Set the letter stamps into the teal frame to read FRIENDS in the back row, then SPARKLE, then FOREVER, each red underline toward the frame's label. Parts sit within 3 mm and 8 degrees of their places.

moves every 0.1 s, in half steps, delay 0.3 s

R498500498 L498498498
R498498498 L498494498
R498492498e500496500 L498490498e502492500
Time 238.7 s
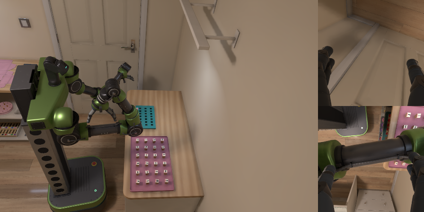C543 R441746472500600500597500525126t500425646i512574647m488574647e485771484 L449857704524588542407533483126t500575645i512426647m488426647e405829616

R498484496e500488500 L498482498e502482500
R498474496e500478498 L498472498e502472500
R496466496e500470500 L498464498e502464500
R496458498e500462500 L498454498e502456500
R498448498e500452500 L500446498e502448502
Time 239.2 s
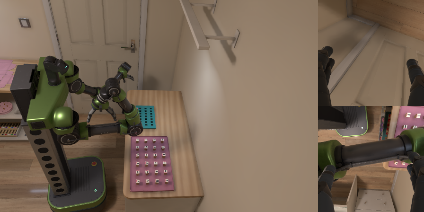C543 R441745472500600500597500525126t500425646i512574647m488574647e485770485 L449856704524588542407533483126t500575645i512426647m488426647e405828616

R498440498e500444500 L500436498e504442502
R498432496e502436500 L500430498e504440504
R498436496e500438500 L498434498e504442502
R498442496e500444500 L498440498e502444502
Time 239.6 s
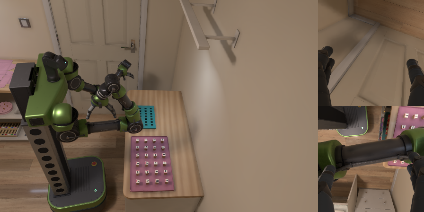C543 R441738472500600500597500525126t500425646i512574647m488574647e485764485 L449849704524588542407533483126t500575645i512426647m488426647e405822616

R498446498e500450500 L498444498e502444500
R498446498e500450500 L498444498e502444500
R498444498e500448500 L498442498e502444500
R496446498e500450500 L498444498e502444500
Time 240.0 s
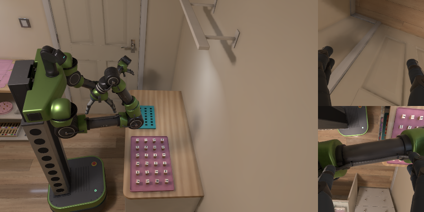C543 R441727472500600500597500525126t500425646i512574647m488574647e485753485 L449838704524588542407533483126t500575645i512426647m488426647e405813616

R496444496e500448500 L498442498e502444500
R496446496e500450500 L498444498e502444500
R498446496e500450500 L498444498e502444500
R498444498e500448500 L498442498e502444500
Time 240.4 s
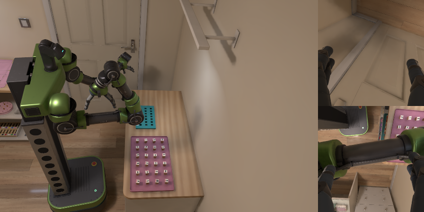C543 R441719472500600500597500525126t500425646i512574647m488574647e485745485 L449830704524588542407533483126t500575645i512426647m488426647e405804616

R498444498e500448500 L498442498e502444500
R498446498e500448500 L498442498e502444500
R498446496e500450500 L498444498e502444500
R498448496e500452500 L498444498e502444500
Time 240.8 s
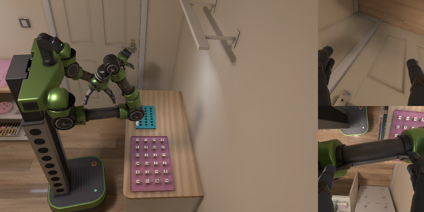C543 R441710472500600500597500525126t500425646i512574647m488574647e485736485 L449821704524588542407533483126t500575645i512426647m488426647e405795616

R498446496e500450500 L498444498e502444500
R498448496e500450500 L498444498e502444500
R496446498e500450500 L498446498e502444500
R496444498e500448500 L498442498e502444500
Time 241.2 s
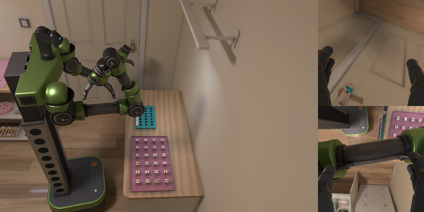C543 R441701472500600500597500525126t500425646i512574647m488574647e485727485 L449812704524588542407533483126t500575645i512426647m488426647e405786616

R496444498e500448500 L498442496e502444500
R498446496e500450500 L498442496e502444500
R498444496e500448500 L498442498e502444500
R498446496e500450500 L498444498e502444500
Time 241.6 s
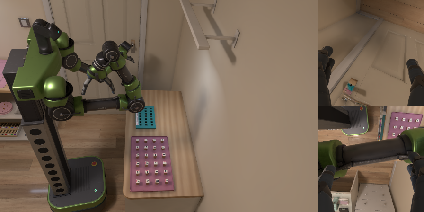C543 R441692472500600500597500525126t500425646i512574647m488574647e485719485 L449803704524588542407533483126t500575645i512426647m488426647e405778616

R498446496e500448500 L498444498e502444500
R498446496e500450500 L498444498e502444500
R496448496e500452500 L498446498e502444500
R496446496e500450500 L498444498e502444500
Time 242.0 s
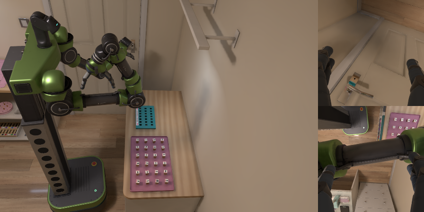C543 R441684472500600500597500525126t500425646i512574647m488574647e485710485 L449795704524588542407533483126t500575645i512426647m488426647e405769616

R496446498e500450500 L498444498e502444500
R498446498e500450500 L498444496e502444500
R498444498e500448500 L498442496e502444500
R498446496e500450500 L498442496e502444500
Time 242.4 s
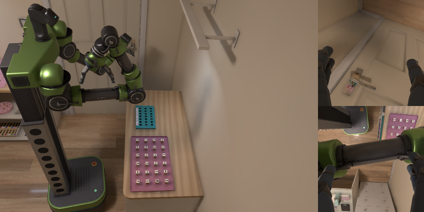C543 R441675472500600500597500525126t500425646i512574647m488574647e485701485 L449786704524588542407533483126t500575645i512426647m488426647e405760616

R498446496e500450500 L498442498e502444500
R496446496e500450500 L498444498e502444500
R496450496e500454500 L498448498e502444500
R496456496e498460500 L498454498e500446498
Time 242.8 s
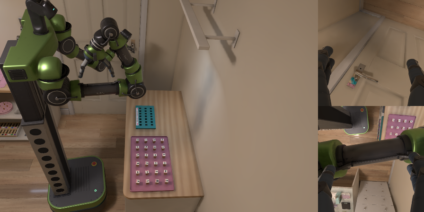C543 R441666472500600500597500525126t500425646i512574647m488574647e485692485 L449777704524588542407533483126t500575645i512426647m488426647e405752616

R498466496e498470500 L498464498e500454498
R498476496 L498472498e502466498
R498486496
hold
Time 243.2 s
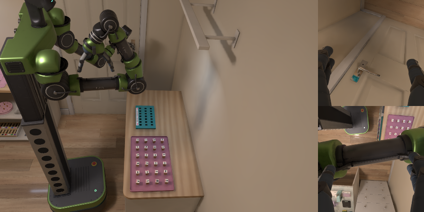C543 R441659472500600500597500525126t500425646i512574647m488574647e485684485 L449770704524588542407533483126t500575645i512426647m488426647e405743616

hold
hold
R501508494499502508500 L518498484505496493500t500494500i500506500m500506500
R503522490496504516500 L542500471508492485500t500488500i500512500m500512500
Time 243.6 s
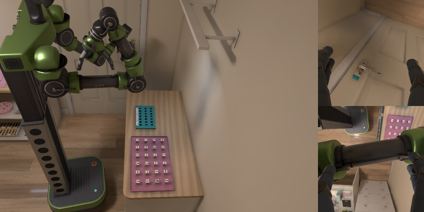C543 R441657472500600500597500525126t500425646i512574647m488574647e485682484 L449767704524588542407533483126t500575645i512426647m488426647e405739616

R508542485493506527500 L572504448511486473500t500488500i500512500m500512500
R512556481490508537500 L595508430512482465500t500489500i500511500m500511500
R510564479489508543500 L606510416511478461500t500489500i500511500m500511500
R509566477489510545500 L608512406509476459500t500489500i500511500m500511500
R503568476491510545500 L604512399505476458500t500489500i500511500m500511500
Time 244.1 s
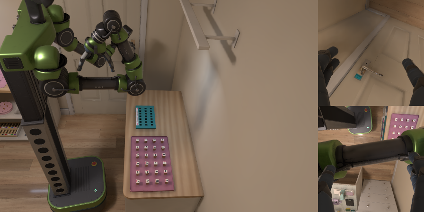C543 R442659471493600498597507523126t500425646i512574647m488574647e485688482 L455768701528585545410540481111t500565646i512437647m488437647e406741613

R497568475491510545500 L601514395501476458500t500489500i500511500m500511500
R491566475491510547500 L595516390497476459500t500489500i500511500m500511500
R489566475493510547500 L590518386495476459500t500489500i500511500m500511500
R485564476493510547500 L584522381490476463500t500498500i500501500m500501500
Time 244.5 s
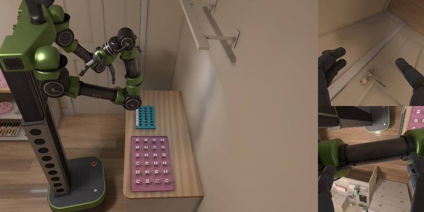C543 R443670468468595493593532517126t500425646i512574647m488574647e480708475 L473770687539574554424560473086t500552646i512449647m488449647e407746603

R483564476495510546500 L578524378488476464500t500493499i500506499m500506499
R479562475495510546500 L573528376484476466500t500497500i500503500m500503500
R475560475497510546500 L567530373482476468500t500495500i500505500m500505500
R469558476497510546500 L559534370477476471500t500495500i500504500m500504500
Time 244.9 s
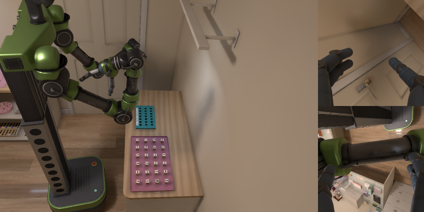C543 R442681465444582491582557510126t500425646i512574647m488574647e469728468 L488773670547566559444574462064t500541646i512460647m488460647e407751593

R466558478497510546500 L553536369475476473500t500485497i500511498m500511498
R462556480499510546500 L548540367474476477500t500495499i500504499m500504499
R460552479499510546500 L542542366472476479500t500503500i500499500m500499500
R458550481501510546500 L536546365472476483500
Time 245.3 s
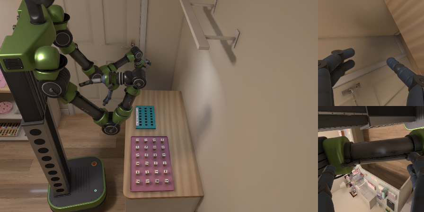C543 R438690461424565493565576504126t500425646i512574647m488574647e453745462 L500778650550563560464578449055t500536646i512464647m488464647e406754584

R454548483501510546500 L530546365470478484500
R451544484501510546500 L524548366469478486500
R449540486501510546500 L518550365467478488500
R455532489502510538500 L512552364467478492500
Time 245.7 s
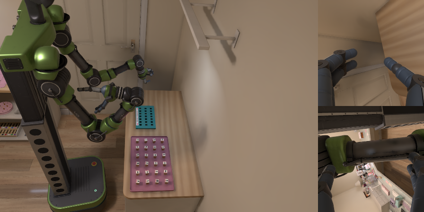C543 R432698458410543497543590500126t500425646i512574647m488574647e434756457 L508785628550565557481573434050t500534645i512467646m488467646e405756577

R465524492503508530500 L508552364466480494500
R478514495 L501554365468480496500
L497554367468480498500
R496502500500500502500 L493556366468480502500
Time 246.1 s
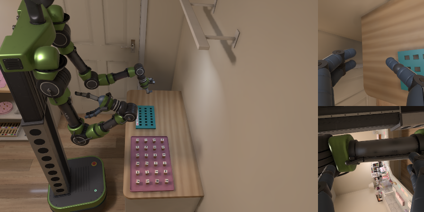C543 R424705455402518503518598499126t500425646i512574647m488574647e412763456 L511793606547571552495561421053t500536645i512466646m488466646e403757571

L487554368467480504500
L481556367467478504500
L475554368467478506500
L469554370467480508500
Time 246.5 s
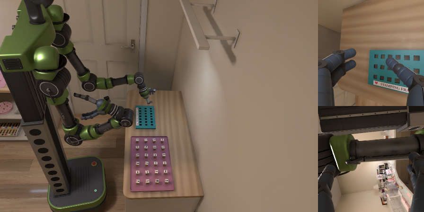C543 R422706455401511505511599499126t500425646i512574647m488574647e406764456 L512802584542579544506546411053t500536645i512466646m488466646e401758567

L466554371469480508500
L462554373469480510500
L458554372470480513500
L452554374470480515500
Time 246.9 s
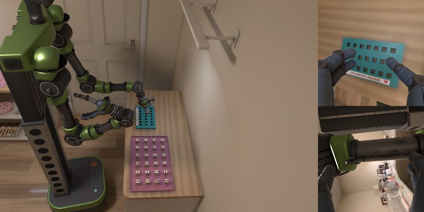C543 R422706455401511505511599499126t500425646i512574647m488574647e406764456 L508811563534588534516530406053t500536645i512466646m488466646e400759562

L448552375472480517500
L443552379472478517500
L441550384474480517500
L447542403478482516500
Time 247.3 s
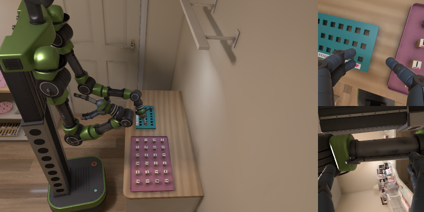C543 R422706455401511505511599499126t500425646i512574647m488574647e406764456 L502820542525594522525516404053t500536645i512466646m488466646e398759559

L456532425483486512500
L473518455
L484508478494496503500
hold
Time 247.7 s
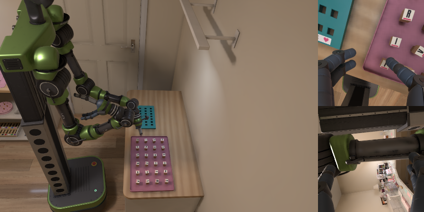C543 R422706455401511505511599499126t500425646i512574647m488574647e406764456 L493829522514598511535505406053t500536645i512466646m488466646e397760556

hold
hold
hold
hold
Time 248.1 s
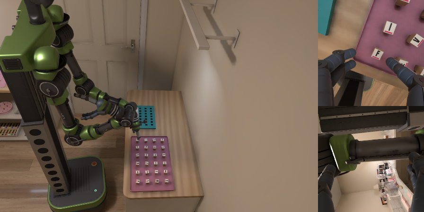C543 R422706455401511505511599499126t500425646i512574647m488574647e406764456 L490831517510599507538502408053t500536645i512466646m488466646e396760555

R494498501
hold
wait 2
R496500502
hold
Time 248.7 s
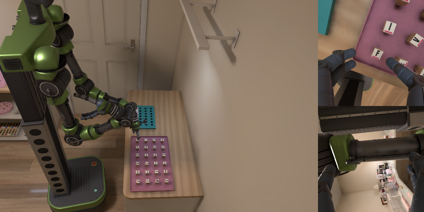C543 R421706455401511505511599499126t500425646i512574647m488574647e405764456 L490831517510599506538502408053t500536645i512466646m488466646e396760555

hold
B501497499
L496498502 B504488494
L498498500 B507476488
B511464483
B513455479
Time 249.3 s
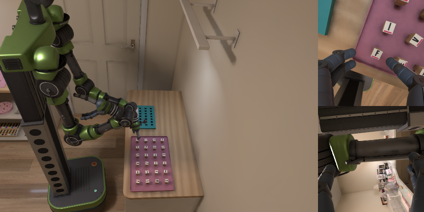C543 R421706454401511505511599499126t500425646i512574647m488574647e405764455 L490831516511599506538502408053t500536645i512466646m488466646e396760554

B515448475
B516444473
B516444473
B515447475
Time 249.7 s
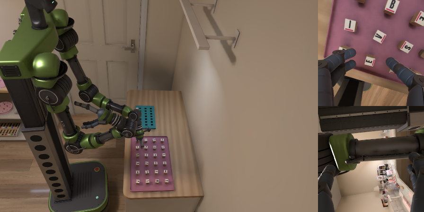C543 R427706437401511510511599498126t500425646i512574647m488574647e411764441 L499831494511599505533502406053t500536645i512466646m488466646e406760540

B513454477
B511463481
B508474487
B504486493
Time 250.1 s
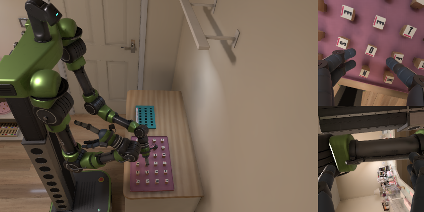C543 R434707409402511518510599498126t500425646i512574647m488574647e417764416 L510831461511599505525502403053t500536645i512466646m488466646e421760515

hold
hold
hold
hold
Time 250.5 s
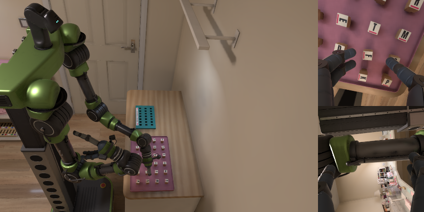C543 R436707397403511522510599498126t500425646i512574647m488574647e420764402 L514831447511599505522502402053t500536645i512466646m488466646e427760502

hold
hold
hold
hold
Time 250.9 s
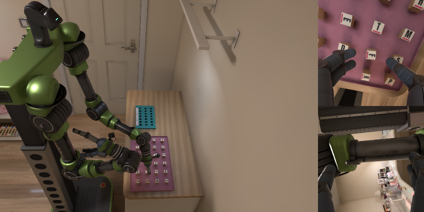C543 R435706400403511522510599497126t500425646i512574647m488574647e420764403 L513831449511599504522502402053t500536645i512466646m488466646e427760502

hold
hold
hold
hold
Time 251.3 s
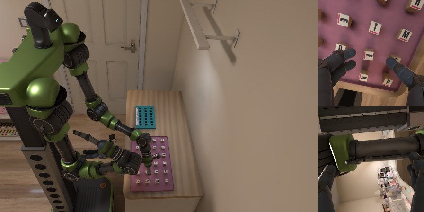C543 R436707398403511522510599497126t500425646i512574647m488574647e420764402 L514831448511599505522502402053t500536645i512466646m488466646e428760502

hold
L496508502
L492518502
L488526505
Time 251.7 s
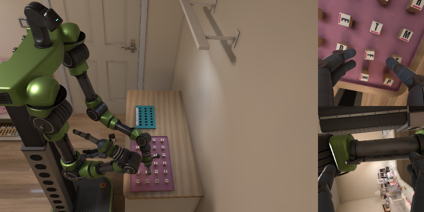C543 R435706399403511522510599497126t500425646i512574647m488574647e420764402 L513831448511599504522502402053t500536645i512466646m488466646e427760502

L488526505
hold
L494510502
hold
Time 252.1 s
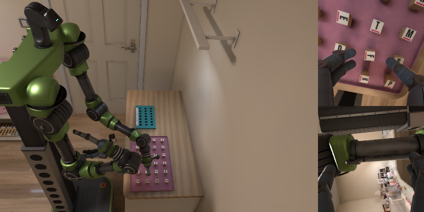C543 R435706399403511522510599497126t500425646i512574647m488574647e420764402 L513834449511599505522502402053t500536645i512466646m488466646e427760502

hold
hold
L498498500
L498504500t500492500i500508500m500508500
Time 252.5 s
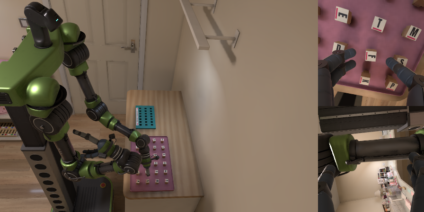C543 R435706399403511522510599497126t500425646i512574647m488574647e420764402 L512836449511599505522502402053t500536645i512466646m488466646e427760502

L498518500t500488500i500512500m500512500
L498528502t500488500
L498532502t500488500i500511500m500511500
L498526502500500498500t500489500i500511500m500511500
L498518502t500497500i500502500m500502500
Lt500498500i500502500m500502500
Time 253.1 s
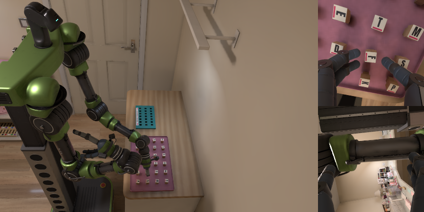C543 R435706399403511522510599497126t500425646i512574647m488574647e420764402 L512838449511599505522502402034t500526645i512475646m488475646e428760502

Lt500497499i500502499m500502499
Lt500491497i500506498m500507498
Lt500487495i500510497m500510497
L498496500
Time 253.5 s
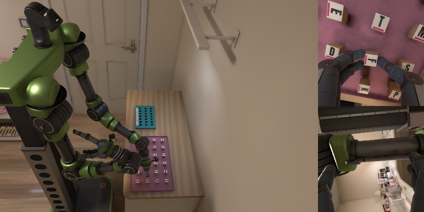C543 R436706399403511522510599497126t500425646i512574647m488574647e420764402 L512842449512599505522502402021t500519645i512481646m488481646e428759501

L498492500i500512496
L498478502i500514496m500502500
L498456502i500514495
L503436524498494498500t500491497
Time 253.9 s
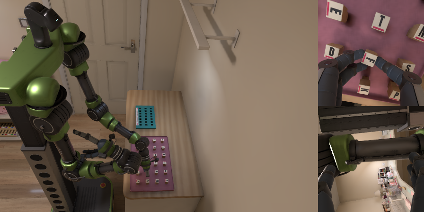C543 R435706399403511522510599497126t500425646i512574647m488574647e420764402 L512842449512599505522502402012t500514644i512481646m488488645e428759501

L509426560498484498500
L515436597498474498500
L519458625500466498500
L520480641502462498500
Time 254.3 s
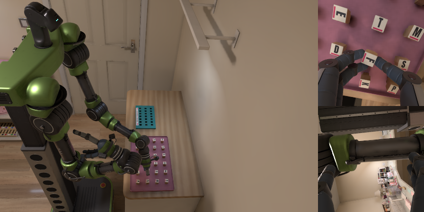C543 R436706399403511522510599497126t500425646i512574647m488574647e420764402 L512837449512599504522501403011t500514644i512482647m488488645e426760502

L518492647502460500500
L518496649502458500500
L516498649502458500500
L514498649502460498500
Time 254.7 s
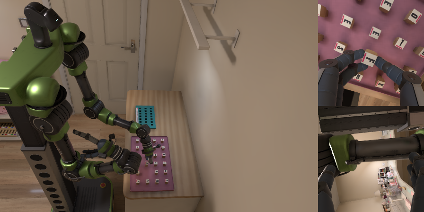C543 R435706399403511522510599497126t500425646i512574647m488574647e420764402 L515829467512599505538500407011t500514644i512482646m488488645e420762508

L510500650502460498500
L508500650502460500500
L508498650502460500500
L506498650502458500500
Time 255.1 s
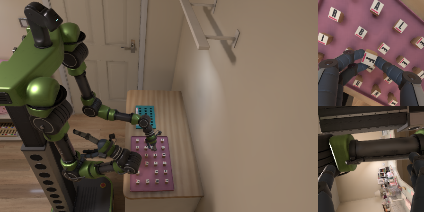C543 R436706399403511522510599497126t500425646i512574647m488574647e420764402 L518828491511599508558501419011t500514644i512482646m488488645e417763512

L504498650502458500500
L500500650502460500500
L498498650502460498500
L496498650502460498500
